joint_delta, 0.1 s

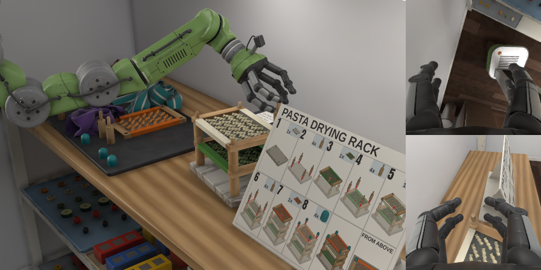R joints 37 31 55 30 107 97 -68, 506 -732 251, -5 -81 -58, -100 8 -3, 41, tips 18 -29 147, 18 29 146, -18 29 146, -18 -29 147. L joints 55 -51 91 78 106 163 141, 246 436 68, 0 0 -100, 0 -100 0, 126, tips 18 74 147, 18 -74 147, -18 -74 147, -18 74 147. Torso joints 695. Base. Camera -744 -1438 803, 73 55 -41, 58 -81 -5

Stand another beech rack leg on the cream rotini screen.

R488502544498479549453501t500499500i500501500m500500500r500500500 L501500501499500500499500 B500500500
